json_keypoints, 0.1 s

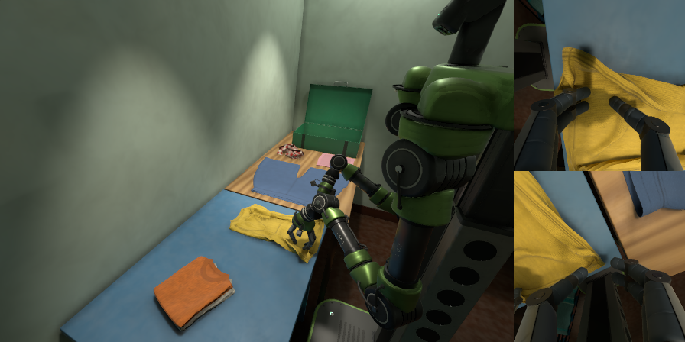R 306 -198 74, -1 0 -100, -38 -92 0, 32, tips 0 -25 145, 12 24 147, -12 24 146. L 346 11 29, 0 0 -100, 100 -4 0, 27, tips 0 23 146, 12 -21 146, -12 -21 146. Base. Camera 210 761 742, 37 -81 -46, -90 -43 2
{"right": {"points": [306.5, -197.6, 194.0, 315.6, -173.7, 74.0, 295.8, -221.8, 74.1], "thumb": [0.0, -25.2, 145.4], "index": [11.5, 24.1, 146.7], "middle": [-11.5, 23.8, 146.4]}, "left": {"points": [346.0, 10.6, 149.1, 369.1, 9.7, 29.0, 322.5, 11.7, 29.1], "thumb": [0.0, 22.6, 145.6], "index": [11.5, -20.8, 146.5], "middle": [-11.5, -21.4, 146.4]}, "base": [0.0, 0.0, 0.000]}

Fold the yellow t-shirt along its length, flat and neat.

{"right": {"points": [309.5, -199.5, 191.7, 316.7, -175.0, 71.6, 300.7, -224.2, 71.7], "index": [11.5, 24.2, 146.7], "middle": [-11.5, 23.9, 146.3]}, "left": {"points": [343.3, 11.0, 141.9, 366.9, 9.9, 21.9, 319.6, 12.0, 21.9], "index": [11.5, -21.7, 146.6], "middle": [-11.5, -21.7, 146.0]}, "base": [0.0, -0.1, 0.000]}
